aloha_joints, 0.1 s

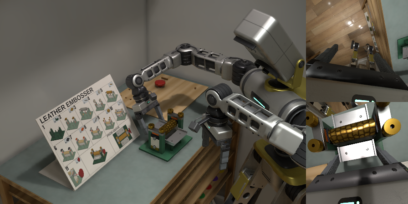R joints 88 65 -97 89 117 -89 -104, 404 -309 75, -28 38 -88, 81 59 0, 105. L joints 123 45 -97 111 -62 97 -113, 369 165 263, 0 0 -100, 0 -100 0, 110. Torso joints 414. Base. Camera 862 1045 1045, -27 -81 -51, -95 32 -1
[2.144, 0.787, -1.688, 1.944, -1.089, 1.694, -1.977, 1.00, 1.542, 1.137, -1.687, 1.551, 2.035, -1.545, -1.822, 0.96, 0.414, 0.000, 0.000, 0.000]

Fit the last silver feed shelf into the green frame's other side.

[2.144, 0.787, -1.688, 1.944, -1.089, 1.694, -1.977, 1.00, 1.533, 1.135, -1.688, 1.550, 2.032, -1.536, -1.824, 0.87, 0.414, 0.000, 0.000, 0.000]
